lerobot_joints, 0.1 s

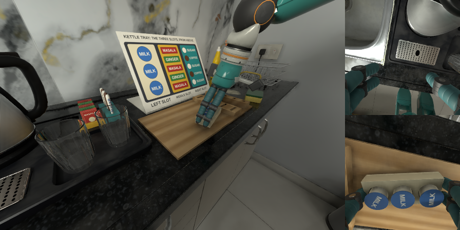R joints 58 98 -67 131 -102 57 125, 359 -347 40, 20 6 -98, -30 95 0, 104, tips 0 -60 147, 12 61 147, -12 61 148. L joints 133 73 -114 114 -63 72 -23, 410 207 219, 1 -1 -100, 19 -98 1, 70, tips 0 44 146, 12 -42 147, -12 -42 147. Torso joints 475. Base. Head -38 30. Camera 179 -56 213, 68 -53 -50, -62 -79 0
{"right_j1.pos": 58.2, "right_j2.pos": 98.4, "right_j3.pos": -66.8, "right_j4.pos": 130.5, "right_j5.pos": -102.5, "right_j6.pos": 57.3, "right_j7.pos": 125.1, "right_grip.pos": 82, "right_thumb_x.pos": 0.0, "right_thumb_y.pos": -60.0, "right_thumb_z.pos": 146.5, "right_index_x.pos": 11.5, "right_index_y.pos": 61.1, "right_index_z.pos": 147.5, "right_middle_x.pos": -11.5, "right_middle_y.pos": 61.0, "right_middle_z.pos": 147.5, "left_j1.pos": 133.0, "left_j2.pos": 72.6, "left_j3.pos": -113.6, "left_j4.pos": 114.4, "left_j5.pos": -62.6, "left_j6.pos": 71.9, "left_j7.pos": -23.1, "left_grip.pos": 55, "left_thumb_x.pos": 0.0, "left_thumb_y.pos": 44.3, "left_thumb_z.pos": 145.7, "left_index_x.pos": 11.5, "left_index_y.pos": -42.5, "left_index_z.pos": 147.0, "left_middle_x.pos": -11.5, "left_middle_y.pos": -42.5, "left_middle_z.pos": 146.8, "t1.pos": 475.2, "forward.pos": 0.0, "left.pos": 0.0, "turn_left.pos": 0.0, "pan.pos": -38.0, "tilt.pos": 30.0}

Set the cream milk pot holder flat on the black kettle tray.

{"right_j1.pos": 65.0, "right_j2.pos": 96.6, "right_j3.pos": -66.9, "right_j4.pos": 129.9, "right_j5.pos": -97.2, "right_j6.pos": 61.9, "right_j7.pos": 120.9, "right_grip.pos": 71, "right_thumb_x.pos": 0.0, "right_thumb_y.pos": -34.3, "right_thumb_z.pos": 146.9, "right_index_x.pos": 11.5, "right_index_y.pos": 40.2, "right_index_z.pos": 148.9, "right_middle_x.pos": -11.5, "right_middle_y.pos": 41.0, "right_middle_z.pos": 149.0, "left_j1.pos": 132.6, "left_j2.pos": 72.4, "left_j3.pos": -113.7, "left_j4.pos": 114.2, "left_j5.pos": -62.6, "left_j6.pos": 71.7, "left_j7.pos": -23.3, "left_grip.pos": 56, "left_thumb_x.pos": 0.0, "left_thumb_y.pos": 44.6, "left_thumb_z.pos": 145.8, "left_index_x.pos": 11.5, "left_index_y.pos": -42.8, "left_index_z.pos": 147.0, "left_middle_x.pos": -11.5, "left_middle_y.pos": -42.8, "left_middle_z.pos": 146.8, "t1.pos": 476.1, "forward.pos": 0.0, "left.pos": 0.1, "turn_left.pos": 0.0, "pan.pos": -37.9, "tilt.pos": 30.0}
